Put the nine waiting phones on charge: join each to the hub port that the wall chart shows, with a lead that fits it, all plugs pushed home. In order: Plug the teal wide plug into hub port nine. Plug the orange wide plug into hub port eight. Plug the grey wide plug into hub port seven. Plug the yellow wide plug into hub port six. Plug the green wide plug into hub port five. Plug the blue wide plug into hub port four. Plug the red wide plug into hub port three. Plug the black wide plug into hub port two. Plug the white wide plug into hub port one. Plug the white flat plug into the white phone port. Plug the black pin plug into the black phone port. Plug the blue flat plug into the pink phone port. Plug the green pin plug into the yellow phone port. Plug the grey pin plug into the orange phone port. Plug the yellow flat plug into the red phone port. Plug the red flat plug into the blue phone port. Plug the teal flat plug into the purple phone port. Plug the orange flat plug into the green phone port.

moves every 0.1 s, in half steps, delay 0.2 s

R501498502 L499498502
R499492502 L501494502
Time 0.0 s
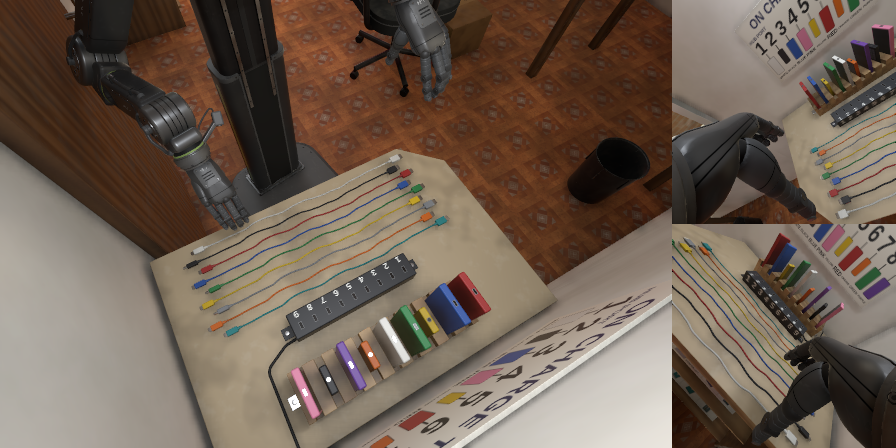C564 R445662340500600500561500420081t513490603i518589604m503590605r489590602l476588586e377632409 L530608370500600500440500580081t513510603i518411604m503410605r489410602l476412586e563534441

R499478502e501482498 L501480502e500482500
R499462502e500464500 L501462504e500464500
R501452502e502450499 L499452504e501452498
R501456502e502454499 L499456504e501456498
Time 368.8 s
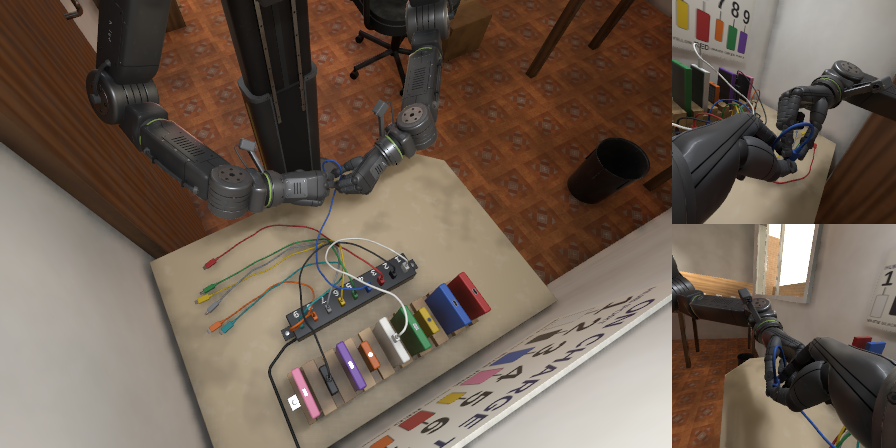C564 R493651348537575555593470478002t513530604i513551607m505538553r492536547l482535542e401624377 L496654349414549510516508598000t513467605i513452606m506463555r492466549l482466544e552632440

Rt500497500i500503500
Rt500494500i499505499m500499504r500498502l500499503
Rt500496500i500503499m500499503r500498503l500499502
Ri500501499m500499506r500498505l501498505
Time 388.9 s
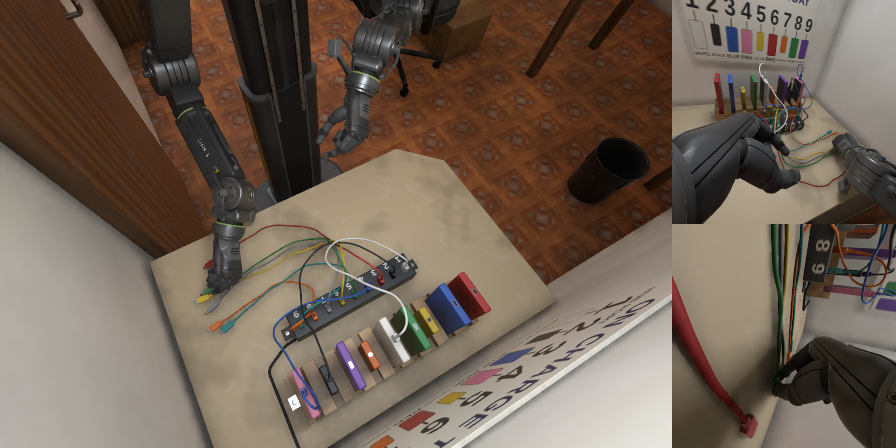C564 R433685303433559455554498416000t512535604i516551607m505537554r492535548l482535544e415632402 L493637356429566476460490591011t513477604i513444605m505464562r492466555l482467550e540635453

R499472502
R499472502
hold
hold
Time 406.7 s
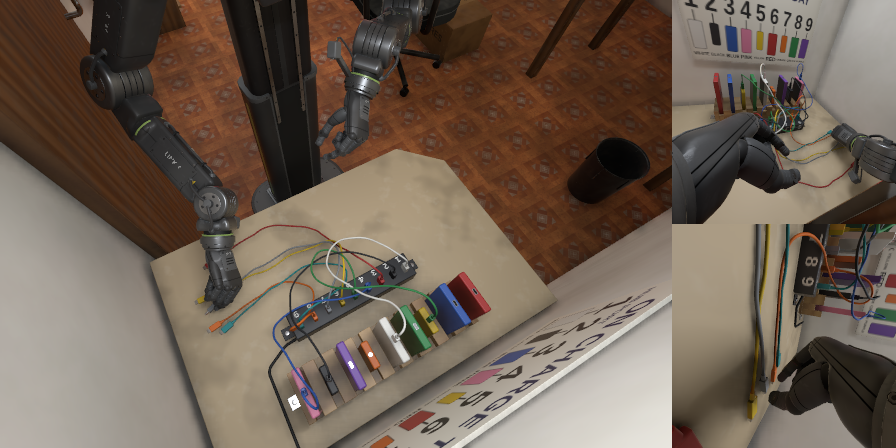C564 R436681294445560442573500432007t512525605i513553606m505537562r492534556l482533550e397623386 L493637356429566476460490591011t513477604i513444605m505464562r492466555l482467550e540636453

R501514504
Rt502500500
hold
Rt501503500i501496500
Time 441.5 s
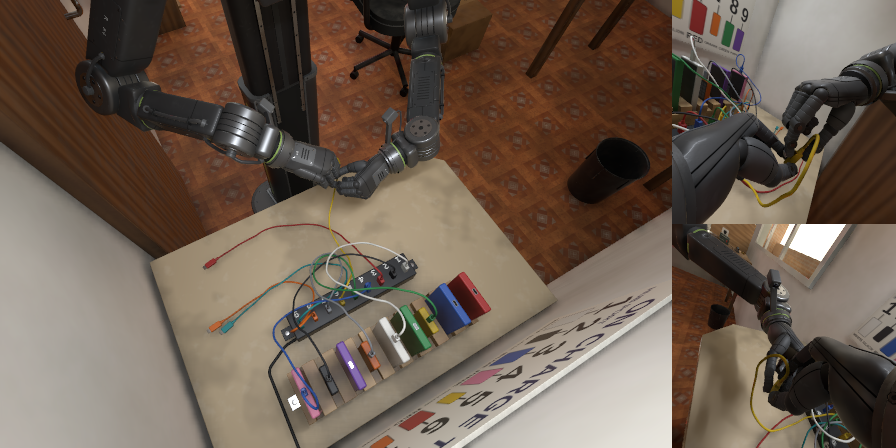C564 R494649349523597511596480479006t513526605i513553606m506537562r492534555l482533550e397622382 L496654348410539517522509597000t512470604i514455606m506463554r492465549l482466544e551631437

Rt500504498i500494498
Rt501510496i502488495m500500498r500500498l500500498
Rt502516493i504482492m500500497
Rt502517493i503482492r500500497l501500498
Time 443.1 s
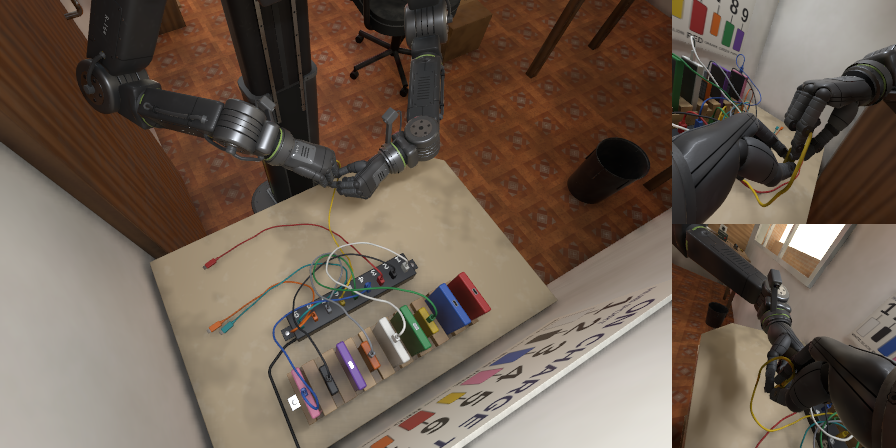C564 R494649350523597510596480479004t512527605i514551606m505536562r492534555l482533550e397622383 L496654348410539517522509597000t512469604i513453606m506463554r492465549l482466544e551631437

Ri500494500
Ri501492500
Ri501494500
hold
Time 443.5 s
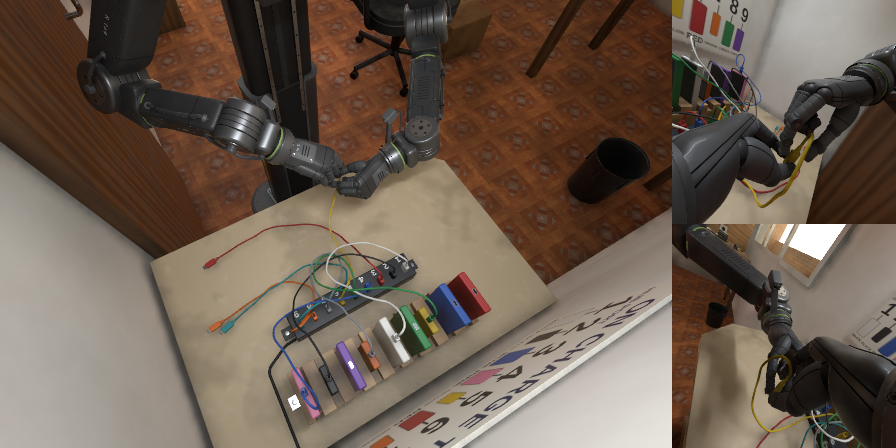C564 R494649350523597510596480479012t512524604i512561605m506537562r492534555l482533550e397622383 L496654348410539517522509597000t512469604i513454606m506463554r492465549l482466544e551631437

hold
R507500494508500508500 L501498502490500493500
R511500487514502513500 L501496502481498483500
R511498487514502513500 L502496501473498476500
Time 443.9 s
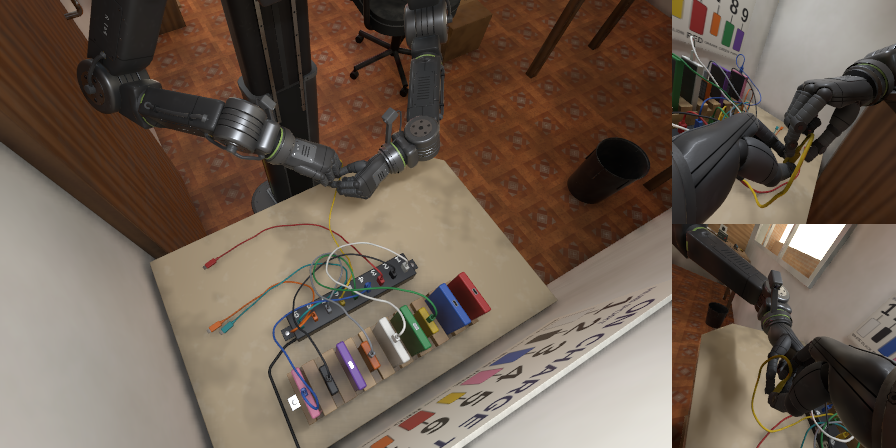C564 R494649350523597510596480479010t512524604i513556605m506537562r492534555l482533550e397622383 L496654348410540516522509597000t512469604i513454606m506463554r492465549l482466544e551631437

L502496501473496476500
R502498499503500503500 L501496502481498483500
hold
hold
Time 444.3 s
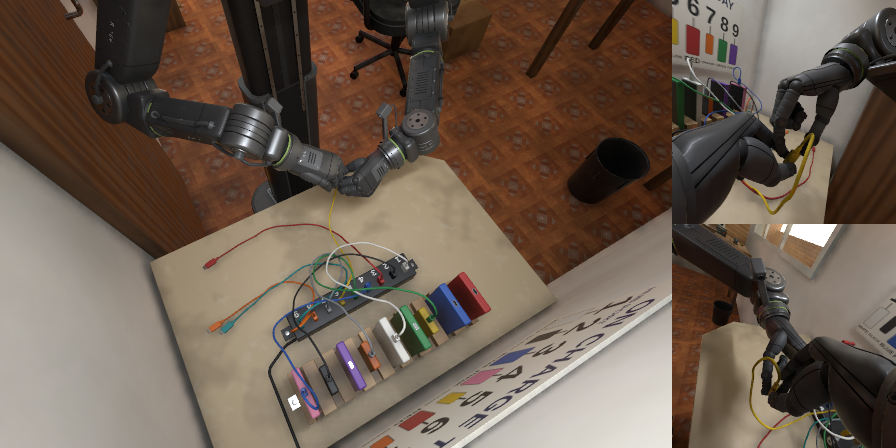C564 R496649348517597517596487477010t512524604i513555605m506537562r492534555l482533550e401624378 L497654348415552508522520595000t512469604i513454606m506463554r492465549l482466544e552632439

hold
hold
hold
R500500506490508494500 L501498502
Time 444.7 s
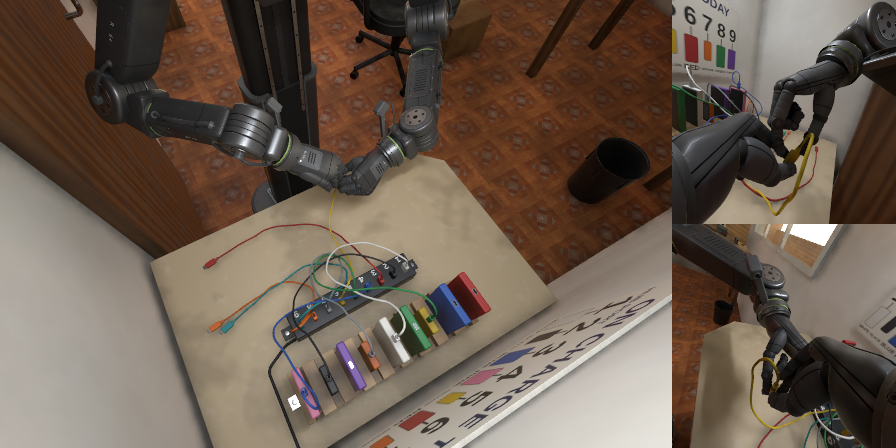C564 R495649348516597517597488477010t512524604i513555605m506537562r492534555l482533550e401624378 L496654348417555507523522595000t512469604i513454606m506463554r492465549l482466544e552632439

R496502509480516489500
R494502514473522487500
R494502514473522487500
R495500512480516489500
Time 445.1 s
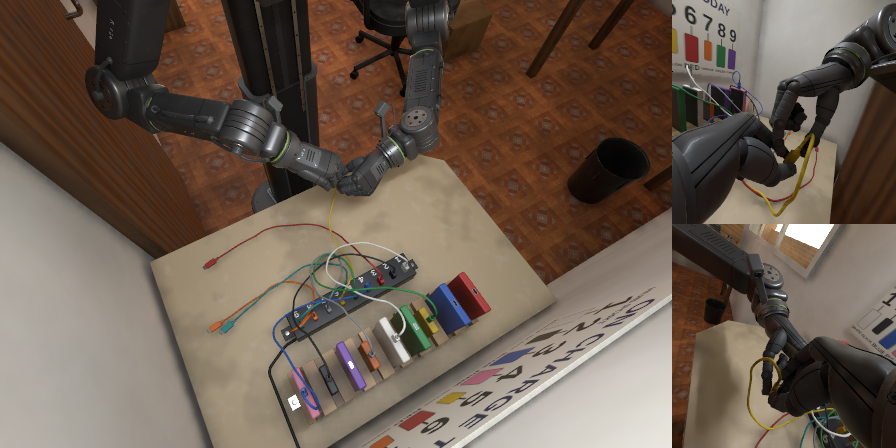C564 R495649348520597510595483473010t512524604i513555605m506537562r492534555l482533550e400624381 L496654348417555507523522595000t512469604i513454606m506463554r492465549l482466544e552632439

hold
hold
R500500500498502501500
hold
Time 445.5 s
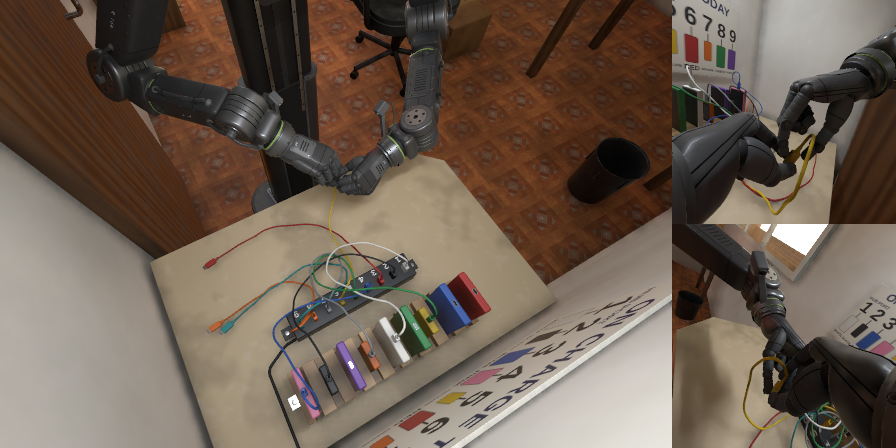C564 R495650349526596498591474467010t512524604i513555605m506537562r492534555l482533550e398624392 L496654348417555507522522595000t512469604i513454606m506463554r492465549l482466544e552632439

hold
hold
R499500502498498499500
R498500501497496497500t501502500i500499500
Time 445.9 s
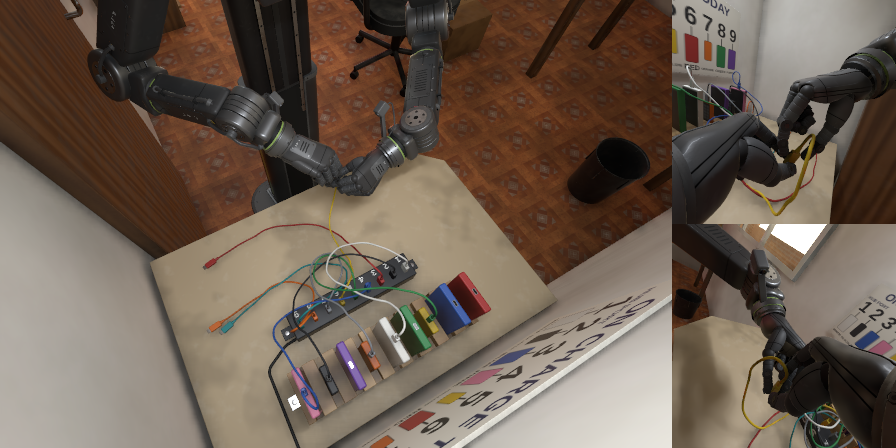C564 R495650349526597497591474466010t512524604i513555605m506537562r492534555l482533550e398624393 L496654348417555507522522595000t512469604i513454606m506463554r492465549l482466544e552632439

R498500501496496495500t500504500i500497500
Rt500504500
Rt500504500i500496500
Rt500504500i500496500
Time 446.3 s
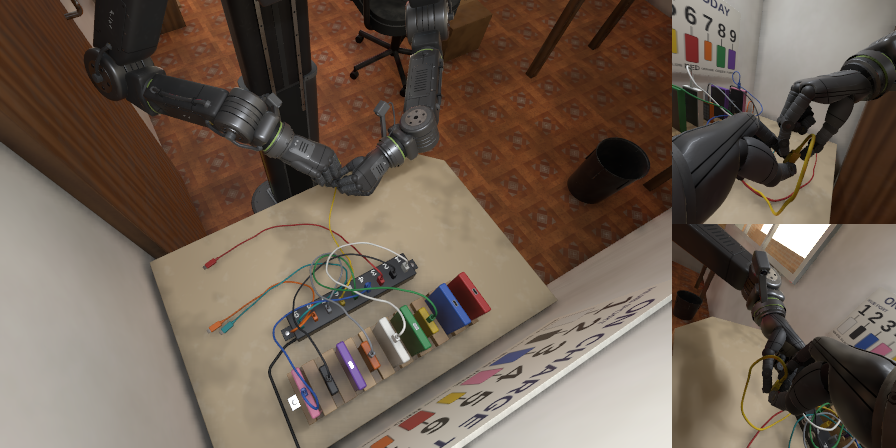C564 R495650349528596496591472468006t513526604i513554605m506537562r492534555l482533550e397623393 L497654348417555507522522595000t512469604i513454606m506463554r492465549l482466544e552632439

Rt500504500i500496500
Rt500501500i500499500
Rt501506498i501494498r500500499
Rt501512495i502488495m500500497r500500498l500500498
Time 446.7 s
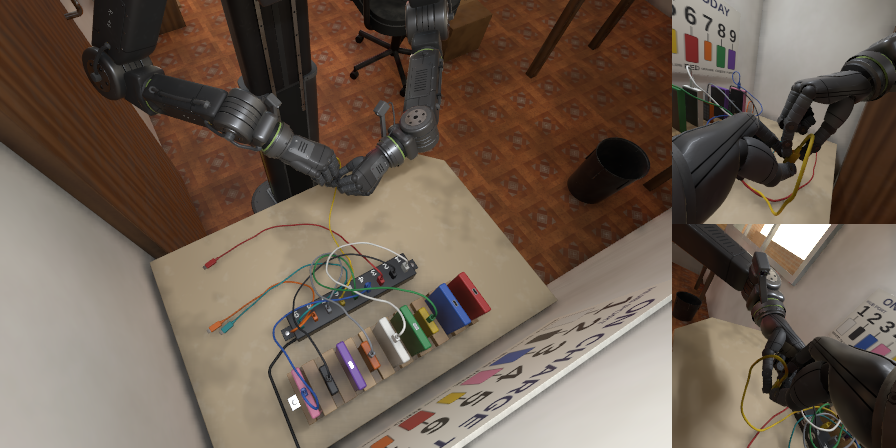C564 R495650349528596496591472469002t513529605i513551606m506537562r492534555l482533550e396623393 L496654348417555507522522595000t511469604i513454606m506463554r492465549l482466544e552632439

Rt502516494i503485494r500500497l501500498
Rl501500498
Rm500500497r500500498l501500498
Rr500500498
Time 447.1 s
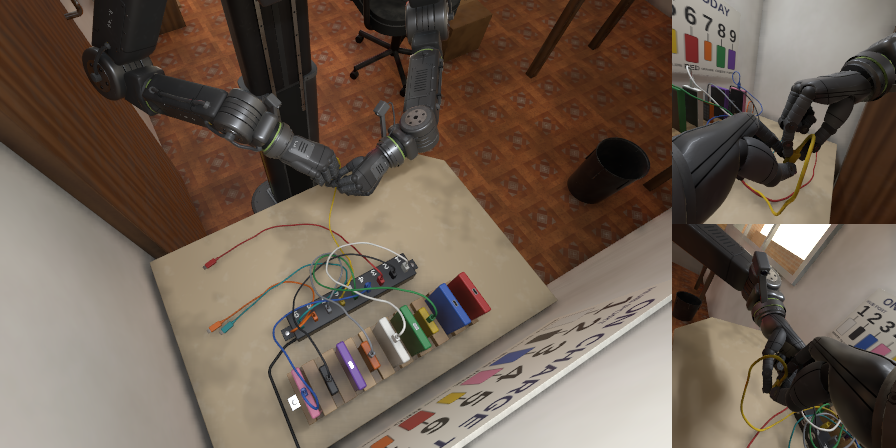C564 R495650349528596496591472469000t513530604i514550605m506537559r492534553l482533548e396623393 L496654348417555507522522595000t512469604i513454606m506463554r492465549l482466544e552632439

Rm500500497r500500498l500500498
hold
Rm500500498r500500498l500500498
hold
Rt502517494i502485494m500500498r500501498l500501498 Lt501496499i501505499
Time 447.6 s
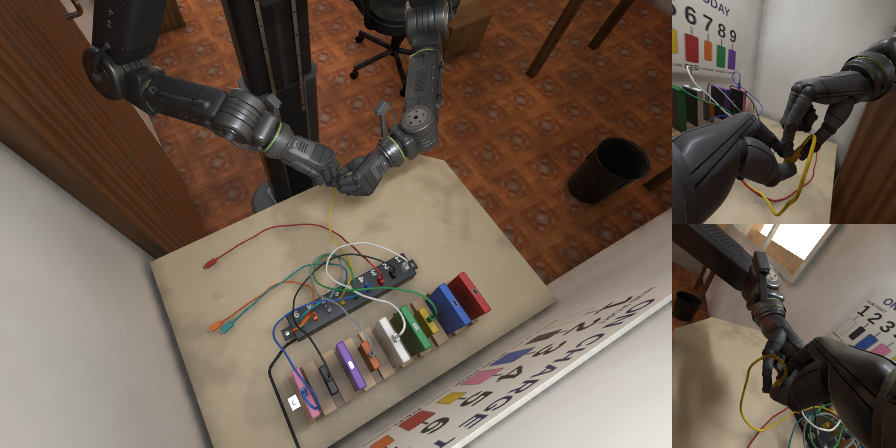C564 R495650349528596496591472469000t513530604i514550605m506537556r492533551l482533546e397623393 L497654348417555507522522595000t512469604i513454606m506463554r492465549l482466544e552632439

Lt500499500i500499500
Lt500501500
Ri500484493m500501499r499501499l500501499 Lt500501500i500498500
Lt500502500i500498500
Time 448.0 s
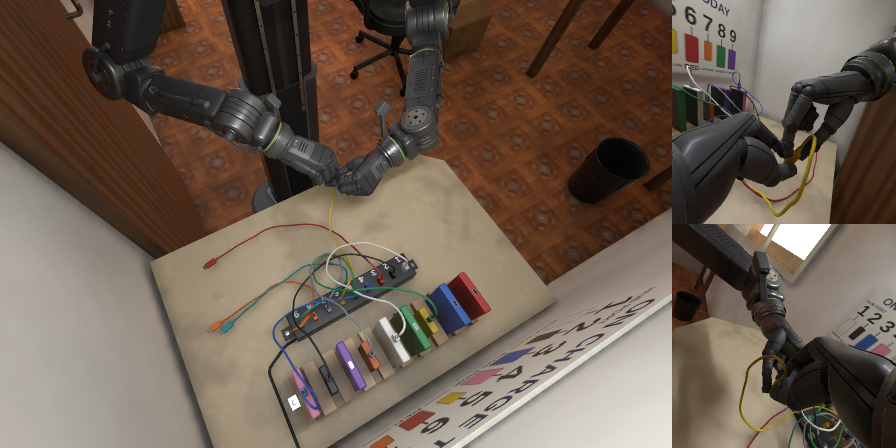C564 R494650349528596496591472469000t513531604i516550605m506537554r492534548l482534544e396623393 L497654348417555507522522595000t512470604i514454606m506463554r492465549l482466544e552632439

Lt500503500i499497500
Lt501507500i499492499m500501502r500500502l500501502
Lt501505500m500502503l500501503
Rt504517493i503485494r500501499 Lm500500506r500501505
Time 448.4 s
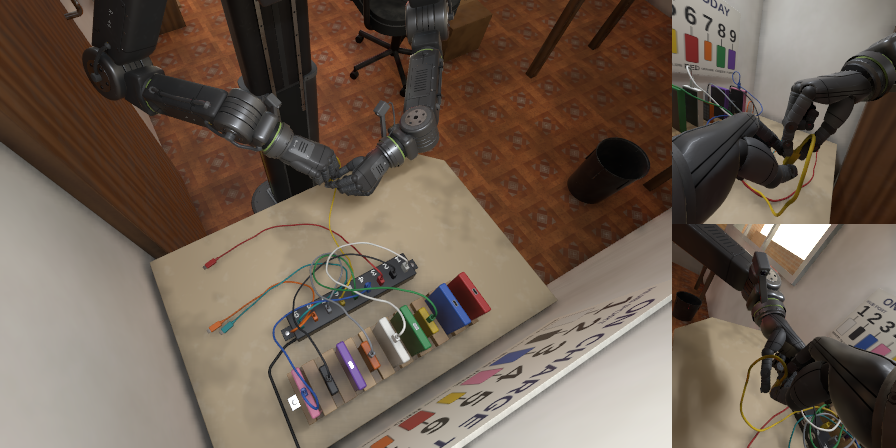C564 R495650349528596496591472469000t512531604i513550605m506538553r491535548l482535543e396623393 L496654348417555507522522595003t511472604i513451606m506463554r492465549l482466544e552632439

Li500498500
L507492502m499499504r500501504l500500501
L519482503500498500500l500500501
L536464502502494499500l500500501
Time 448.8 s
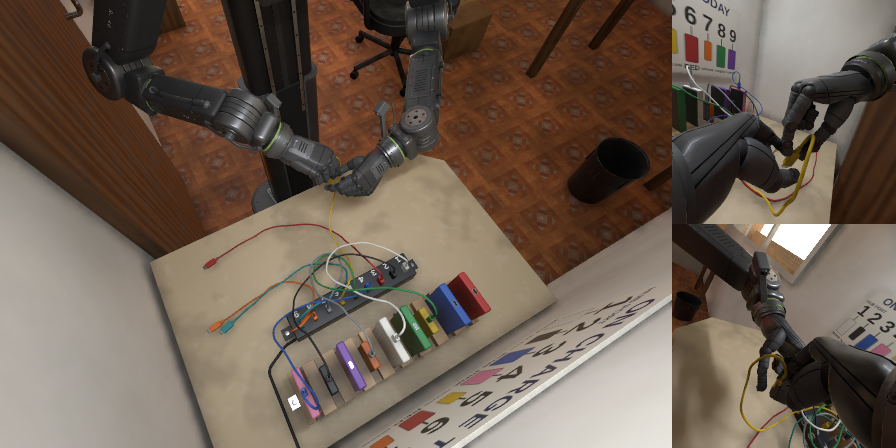C564 R495650349528596496591472469000t514531604i514550605m506538553r491536547l482535543e397623393 L496654348417555507522522595011t512477604i513444605m506464560r492466553l482467547e552632439

Rt501516494i502484494 L551446504506490498500i500501500m500500501l501500503
R503488497 L560428508508484498500
R504468486 L563416511510480497500
R510444468 L559416511512478497500
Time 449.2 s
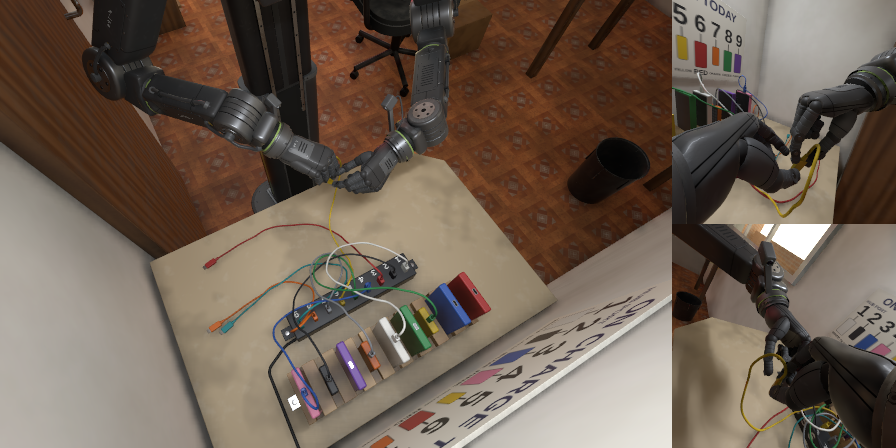C564 R494650349528596496591472469000t514531604i514550605m506538553r491536547l482535543e396623393 L501649348417555505520521596011t512477604i513444605m505463562r492466555l482467548e556630440

R518424451499504498500e531516441 L551422511512478497500
R527416434501506496500e550522428 L528438513513478496500
R538414421503510495500 L495458520516472498500
R549422414503514495500 L468476528518468497500
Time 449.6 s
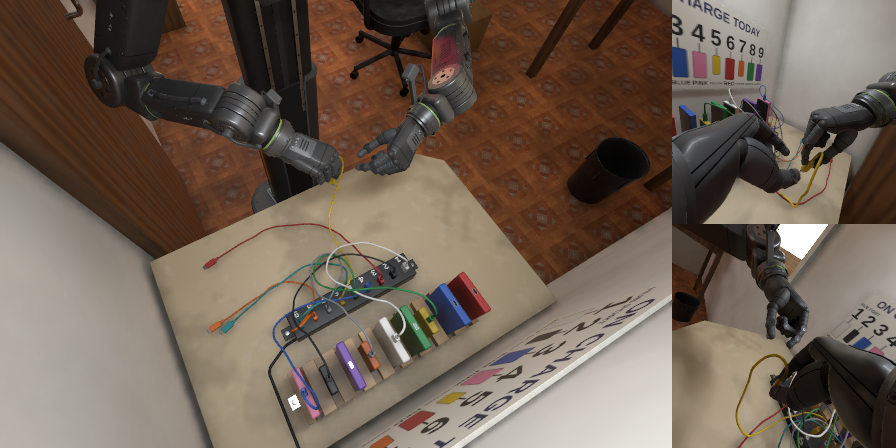C564 R496642344529596496590472468000t514531604i513550605m506538553r491536547l482535543e399624386 L512636349418557499508514599011t512477604i513444605m505464562r492466555l482467550e564627444

R559432407504518493500 L452486530517464495500
R567446405504520493500 L446490530519462495500
R575458404506522492500e594498420 L445496528519462495500
R581470405507524494500e592488420 L442504524519462495500
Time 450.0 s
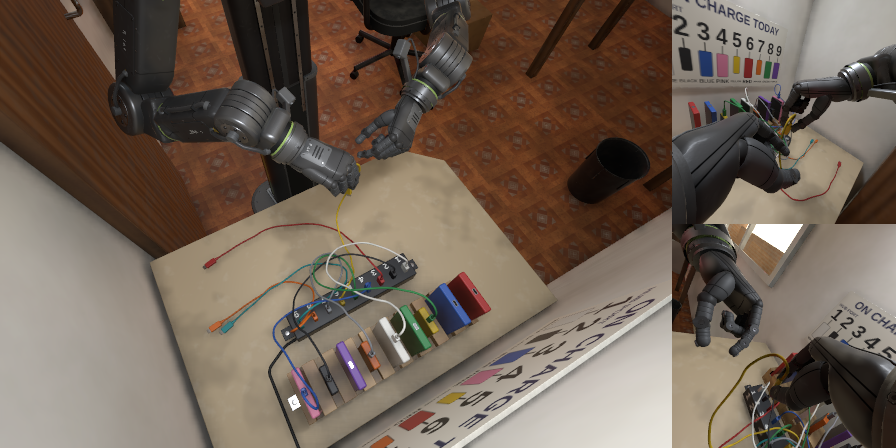C564 R504629330531595495587470461000t514531604i513550605m506538553r491536547l482535543e411628372 L509630352420560490491505599011t512477604i513444605m505464562r492466555l482467550e562629449

R588478405509526493500 L439516519519464495500
R593484410510528497500 L441528512515470496500
R599490416512528499500 L450538506512478497500e446512507
R608500424515530502500 L465534501e480504502
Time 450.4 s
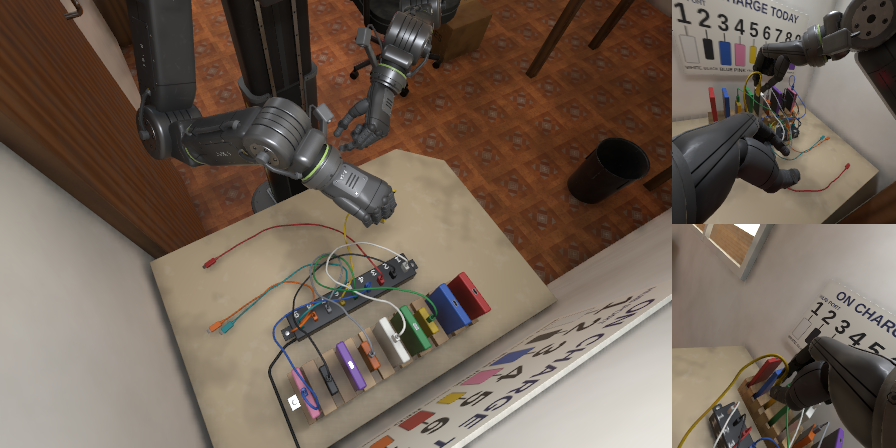C564 R517623313534594496580469449000t514531604i513550605m506538553r491536547l482535543e427627358 L500631356426564480469494595011t512477604i513444605m505464562r492466555l482467550e548634452

R615508435518530505500e621462458 L482522501e499500498
R617520442519532509500e606446448 Le503500497
R611530450522534511500e590432442 L499502502
R594542457522536511500e575430448
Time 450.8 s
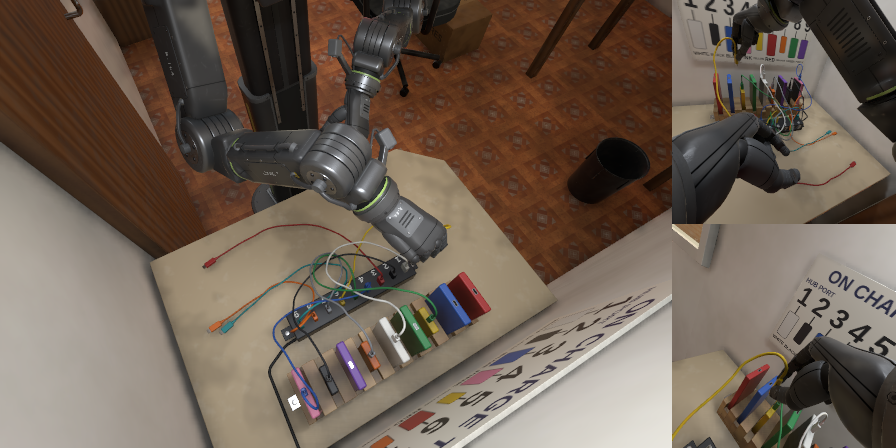C564 R534623299532595499571475434000t514531604i513550605m506538553r491536547l482535543e448622350 L493637356429566476460490591011t512477604i513444605m505464562r492466555l482467550e541636453

R573550465523538508500e566436461
R551556473521536507500t500515494i503483493e551450473
R531556483518534505500e540468489
R514546492512526505500e529484498
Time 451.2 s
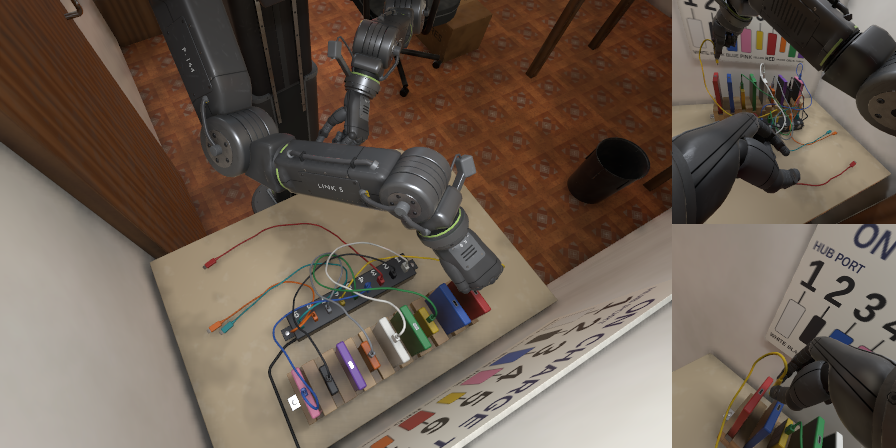C564 R551629290527596507557490418000t514531604i513550605m506538553r491536547l482535543e462611341 L493637356429566476460490591011t512477604i513444605m505464562r492466555l482467550e541635453

hold
R501512502
hold
hold
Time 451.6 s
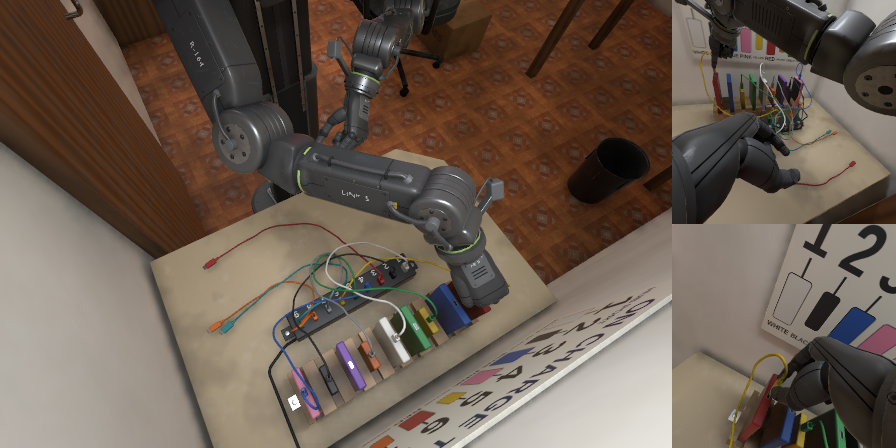C564 R555637288526596511543499410000t512531604i513550605m506538553r491536547l482535543e467607339 L493637356429566476460490591011t512477604i513444605m505464562r492466555l482467550e541636453

hold
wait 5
R499502502497500497500t502517493i503482492 L498500501
R499504502495500495500
R499506502
